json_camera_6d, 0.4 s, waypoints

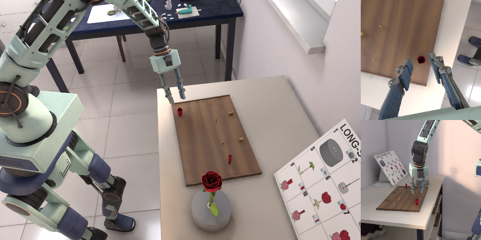R -16 -95 1075, 27 85 45, -83 44 -34, 40. Base. Camera 1629, -8 -68 -73
{"arm": {"position": [-0.016, -0.095, 1.075], "rotation": [0.491, 0.281, -0.825, -0.829, 0.443, -0.342], "gripper": 0.040}, "base": [0.000, 0.000, 0.000]}

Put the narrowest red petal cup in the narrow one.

{"arm": {"position": [-0.016, -0.093, 1.085], "rotation": [0.492, 0.284, -0.823, -0.827, 0.447, -0.340], "gripper": 0.040}, "base": [0.000, 0.000, 0.000]}
